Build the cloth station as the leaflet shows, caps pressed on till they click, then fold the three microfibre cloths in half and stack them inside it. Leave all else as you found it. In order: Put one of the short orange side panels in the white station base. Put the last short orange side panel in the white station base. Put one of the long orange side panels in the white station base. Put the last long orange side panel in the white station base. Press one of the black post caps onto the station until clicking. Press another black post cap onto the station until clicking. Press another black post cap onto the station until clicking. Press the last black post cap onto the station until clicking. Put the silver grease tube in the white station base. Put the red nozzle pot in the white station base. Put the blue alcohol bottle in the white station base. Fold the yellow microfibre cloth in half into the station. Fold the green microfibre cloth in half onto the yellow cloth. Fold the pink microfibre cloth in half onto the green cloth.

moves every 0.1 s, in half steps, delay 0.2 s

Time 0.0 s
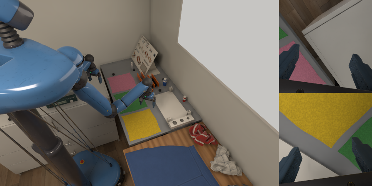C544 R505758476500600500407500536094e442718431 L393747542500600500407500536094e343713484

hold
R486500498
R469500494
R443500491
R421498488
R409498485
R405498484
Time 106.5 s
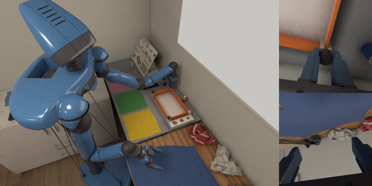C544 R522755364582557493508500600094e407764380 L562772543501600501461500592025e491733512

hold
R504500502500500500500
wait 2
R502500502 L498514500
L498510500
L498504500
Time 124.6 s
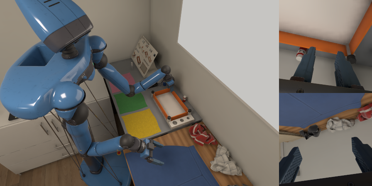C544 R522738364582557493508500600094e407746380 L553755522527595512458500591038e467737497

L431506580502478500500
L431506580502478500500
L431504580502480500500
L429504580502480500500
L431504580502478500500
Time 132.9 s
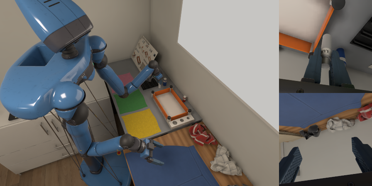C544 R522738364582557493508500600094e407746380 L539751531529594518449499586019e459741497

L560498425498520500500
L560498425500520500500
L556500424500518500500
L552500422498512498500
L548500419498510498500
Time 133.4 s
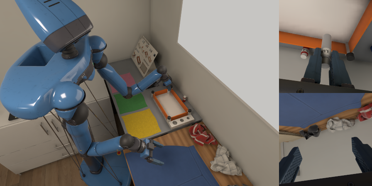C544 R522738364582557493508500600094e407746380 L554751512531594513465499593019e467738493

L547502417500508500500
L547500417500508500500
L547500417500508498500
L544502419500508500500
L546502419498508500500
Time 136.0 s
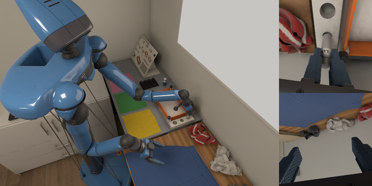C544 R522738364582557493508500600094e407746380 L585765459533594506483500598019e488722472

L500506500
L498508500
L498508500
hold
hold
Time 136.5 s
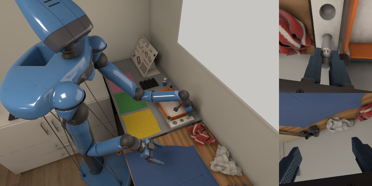C544 R522738364582557493508500600094e407746380 L586767459533594506483500598019e488722472

hold
L500508500
L500516500
L500518500
L500516502
L500510502
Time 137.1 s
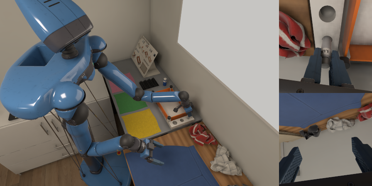C544 R522738364582557493508500600094e407746380 L586770459533594506483500598019e488723472

hold
hold
L500502500500500500512
hold
hold
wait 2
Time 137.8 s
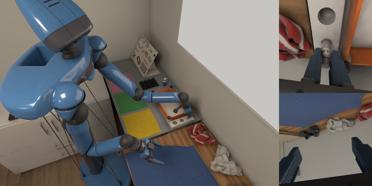C544 R522738364582557493508500600094e407746380 L586772459534594506483500598019e488723473

hold
hold
hold
L498482500
L500462500
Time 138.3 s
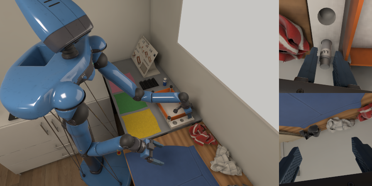C544 R522738364582557493508500600094e407746380 L586772459534594506483500598031e488723473

L501448508
L501446520
L503464543500496500500
L502486565500494500511
L502498579500492500500
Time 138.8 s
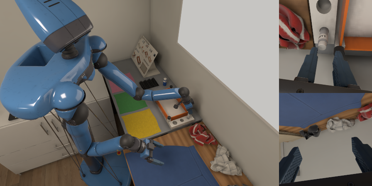C544 R522738364582557493508500600094e407746380 L586761462534594506482500598031e489722473

L504500581500492500500
L506500581500492500500
L504500581502492500500
L504500579502492500500
L504500579500492500500
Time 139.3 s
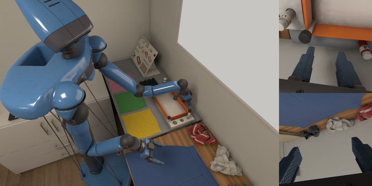C544 R522738364582557493508500600094e407746380 L587760486533594509474500597042e489723484

L504500581500492500500
L504502579500492500500
L503512569500494500500
L501524555500494500500
L500532530
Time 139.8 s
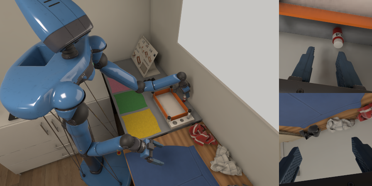C544 R522738364582557493508500600094e407746380 L588761506532594511468500595042e491721491

L501534508
L500522500
hold
hold
L498518500
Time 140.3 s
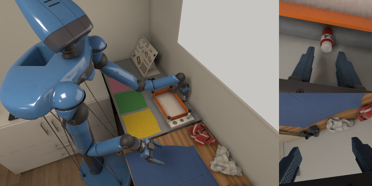C544 R522738364582557493508500600094e407746380 L588768512532594511466500594042e491721494

L498536502
L498544502
L500540500
L500524500
hold
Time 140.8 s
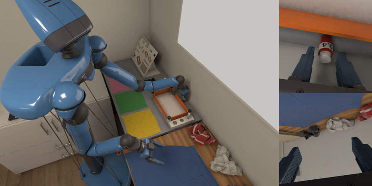C544 R522738364582557493508500600094e407746380 L588776512532594511466500594042e490722494

L498498500
hold
L500500500500500500494
L500500500
hold
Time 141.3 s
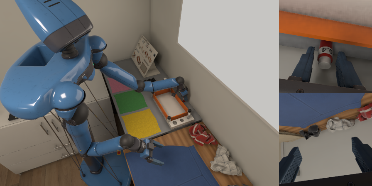C544 R522738364582557493508500600094e407746380 L588778512532594511466500594042e490722494

L500498500500500500494
L500498500500500500494
L500498500500500500494
L498500500500500500494
L498500500500500500494
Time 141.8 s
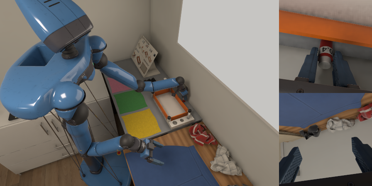C544 R522738364582557493508500600094e407746380 L588778512532594511466500594027e490722494

hold
L500500500500500500494
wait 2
L500482500
L500462500
L500442500
L498428498
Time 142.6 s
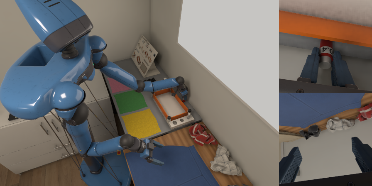C544 R522738364582557493508500600094e407746380 L588776512532594512466500594026e490722494

L497426490
L495438479
L489464458
L482486437
L479496425
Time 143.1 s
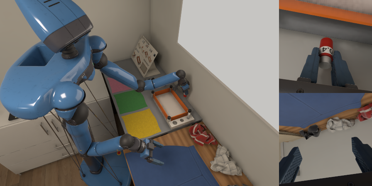C544 R522738364582557493508500600094e407746380 L587759509532594511466500594026e491721493

L478498421
L478500421
L477500423
L477500423
L477500423
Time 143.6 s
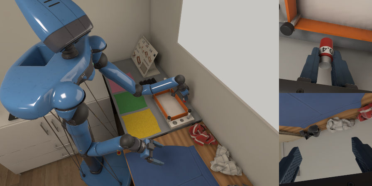C544 R522738364582557493508500600094e407746380 L581757487532594512466500594026e486726482

L477500423
L477500423
L477498423
L479502425
L483520441
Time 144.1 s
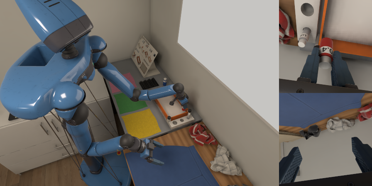C544 R522738364582557493508500600094e407746380 L575757466532594512466500594026e482728473

L489536460
L494542481
L499538494
L500522500
hold
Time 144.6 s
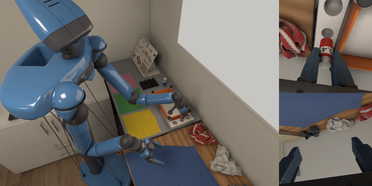C544 R522738364582557493508500600094e407746380 L572763454532594512466500594026e479729470

hold
hold
L500508500
L500514502
L500514502
